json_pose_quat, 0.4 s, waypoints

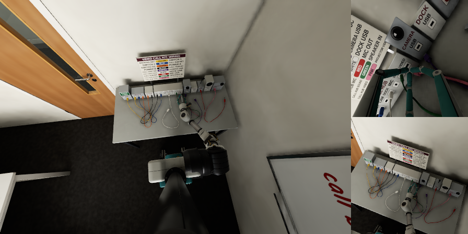R 724 -156 41, 97 0 -24, -24 1 -97, 4, tips 0 -9 200, 7 5 199, -7 4 199. Base. Camera 31 -14 1203, 36 -4 -93, -13 -99 0
{"arm": {"position": [0.724, -0.156, 0.041], "rotation": [0.437, -0.556, 0.559, -0.434], "gripper": 0.004, "thumb": [0.000, -0.009, 0.200], "index": [0.007, 0.005, 0.199], "middle": [-0.007, 0.004, 0.199]}, "base": [0.000, 0.000, 0.000]}

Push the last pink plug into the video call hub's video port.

{"arm": {"position": [0.733, -0.156, 0.043], "gripper": 0.005, "middle": [-0.007, 0.005, 0.199]}}
